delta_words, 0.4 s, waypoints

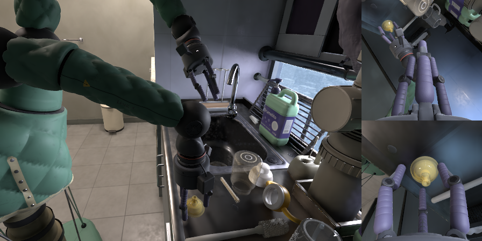R 39 408 338, 5 100 0, 100 -5 6, 64. L 91 161 496, 34 66 -67, 93 -32 15, 33. Camera 428, 1 44 90, 100 -3 0

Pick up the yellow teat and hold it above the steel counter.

R right 9 down 6 tipaway 0 close 1 L right 0
